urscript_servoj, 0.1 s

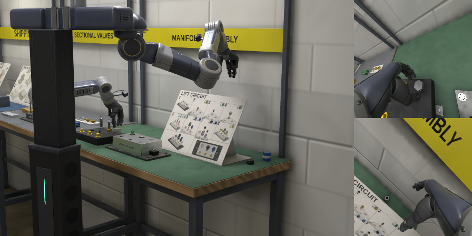R joints 49 73 -53 81 49 -87 21, 604 -330 351, 0 0 -100, 100 -9 0, 96, tips 15 -12 123, 24 105 124, 6 106 125, -10 40 66, -21 39 60. L joints 59 35 -85 92 10 -68 46, 525 234 85, 0 0 -100, -97 -25 0, 42, tips 15 -18 124, 24 -75 125, 6 -76 125, -10 -40 66, -21 -39 60. Torso joints 776. Base. Camera -1381 -1355 571, 83 53 -18, 54 -84 0
servoj([0.8540, 1.2705, -0.9307, 1.4220, 0.8568, -1.5165, 0.3652]) # right
rq_move(0) # right
set_thumb([0.015, -0.012, 0.123]) # right
set_index([0.024, 0.105, 0.124]) # right
set_middle([0.006, 0.106, 0.125]) # right
set_ring([-0.010, 0.040, 0.066]) # right
set_little([-0.021, 0.039, 0.060]) # right
servoj([1.0356, 0.6194, -1.4753, 1.6126, 0.1695, -1.1885, 0.8052]) # left
rq_move(144) # left
set_thumb([0.015, -0.018, 0.124]) # left
set_index([0.024, -0.075, 0.125]) # left
set_middle([0.006, -0.076, 0.125]) # left
set_ring([-0.010, -0.040, 0.066]) # left
set_little([-0.021, -0.039, 0.060]) # left
set_torso([0.776])
set_base([0.000, 0.000, 0.0000])

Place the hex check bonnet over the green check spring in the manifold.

set_little([-0.022, 0.039, 0.060]) # right
servoj([1.0322, 0.6157, -1.4762, 1.6048, 0.1643, -1.1814, 0.8075]) # left
set_index([0.023, -0.075, 0.125]) # left
set_ring([-0.011, -0.040, 0.066]) # left
set_little([-0.020, -0.039, 0.060]) # left
